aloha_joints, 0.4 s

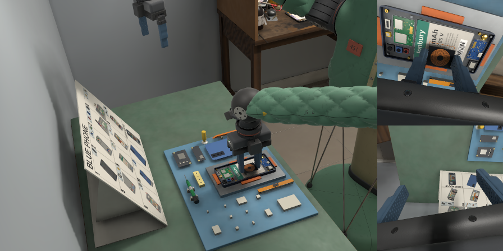R joints 129 47 -110 93 -64 97 -137, 782 -300 343, 0 0 -100, 0 100 0, 110. L joints 111 34 -114 108 103 -74 -36, 731 75 52, 0 0 -100, -96 27 0, 39. Torso joints 541. Camera 1265 716 829, -39 -70 -60, -83 55 -10
[1.943, 0.586, -1.985, 1.888, 1.801, -1.288, -0.634, 0.35, 2.246, 0.816, -1.927, 1.625, -1.122, 1.698, -2.385, 1.00, 0.541]

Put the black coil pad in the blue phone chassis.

[1.938, 0.586, -1.987, 1.888, 1.796, -1.284, -0.633, 0.26, 2.246, 0.816, -1.927, 1.626, -1.122, 1.698, -2.385, 1.00, 0.540]
